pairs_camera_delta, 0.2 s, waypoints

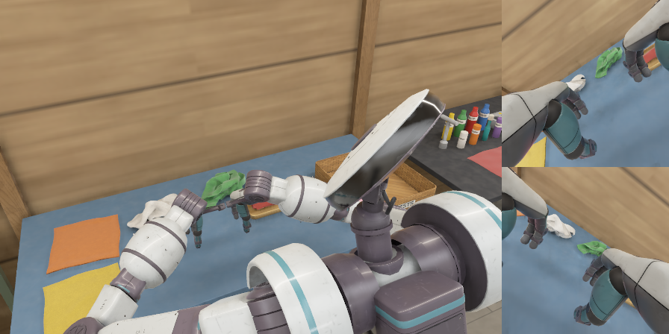R -31 194 1438, 4 84 54, -38 -49 79, 60, tips 21 18 153, 30 98 155, 6 98 154. L -196 238 1387, 5 83 55, 39 49 -78, 60, tips 21 -18 153, 30 -98 154, 6 -98 155. Base. Camera 1898, -4 -84 -55

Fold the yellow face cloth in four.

R: position x=+0 y=+0 z=+0 rotation rx=+0.0 ry=+0.0 rz=-0.1 grip=+1 thumb thumb_x=+0 thumb_y=+0 thumb_z=+0 index index_x=+0 index_y=+0 index_z=+0 middle middle_x=+0 middle_y=+0 middle_z=+0 | L: position x=+0 y=+0 z=+0 rotation rx=-0.4 ry=+0.4 rz=+0.4 grip=-1 thumb thumb_x=+0 thumb_y=+0 thumb_z=+0 index index_x=+0 index_y=+0 index_z=+0 middle middle_x=+0 middle_y=+0 middle_z=+0 | base forward=+0 left=+51 turn_left=+0.0
